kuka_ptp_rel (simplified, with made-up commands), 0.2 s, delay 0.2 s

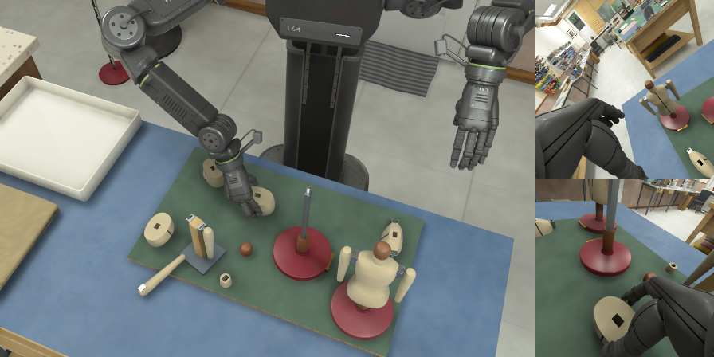R joints 86 44 -120 110 -124 33 -102, 454 -88 55, -31 31 -90, 94 25 -23, 65, tips 13 1 105, 19 79 107, 5 79 105, -9 34 55, -18 32 50. L joints -13 124 27 115 99 -57 44, 487 294 397, 0 0 -100, -100 0 0, 81, tips 13 10 103, 18 -89 104, 3 -90 105, -11 -90 102, -24 -88 86. Torso joints 751. Base. Camera 1163 92 1149, -57 -12 -81, -20 98 0

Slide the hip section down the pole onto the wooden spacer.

R: PTP_REL {A1 -0.04, A2 -0.17, A3 0.01, A4 -0.19, A5 0.05, A6 -0.03, A7 0.00}
R: GRIP(61.0)
R: SET_thumb({thumb_x 0.0, thumb_y 0.5, thumb_z 0.0})
R: SET_middle({middle_x 0.0, middle_y -0.3, middle_z 0.0})
L: PTP_REL {A1 -0.05, A2 0.02, A3 0.01, A4 -0.05, A5 0.01, A6 0.02, A7 -0.03}
